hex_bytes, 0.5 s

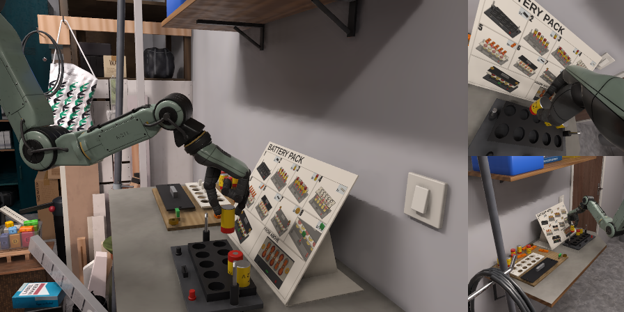R -8 303 844, 0 100 1, 100 0 5, 15, tips 20 32 148, 21 79 150, 8 54 76, -14 52 67. Base. Camera 453, 0 20 98, 100 -2 0

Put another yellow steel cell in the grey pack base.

65D81EA7B800800800FFF80C8347FC8057D57F1800800800800800800800800800
